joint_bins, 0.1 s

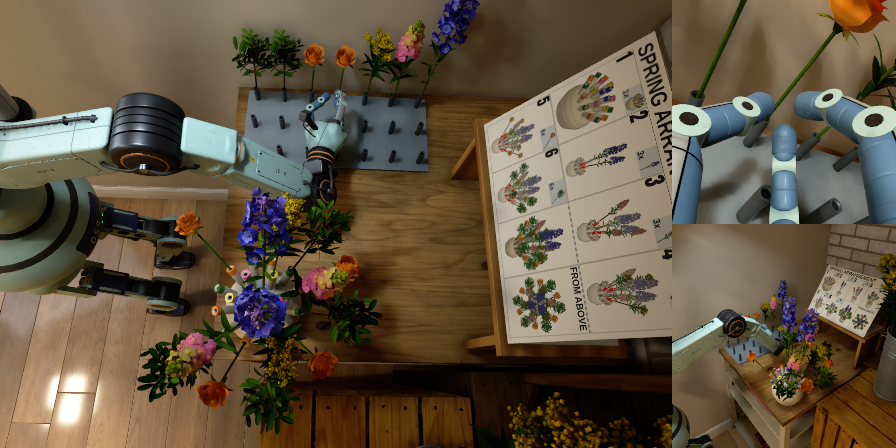R joints -2 56 73 -84 -80 130, 613 270 104, 15 99 -7, 99 -15 0, 16, tips 0 -16 146, 14 8 147, -14 8 146. Torso joints 204. Base. Camera 588 -324 955, 4 32 -95, 100 1 4

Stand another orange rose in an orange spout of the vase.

127 131 121 125 129 133 29 128 128 128 128 128 128 128 128 128 128 128 128 128
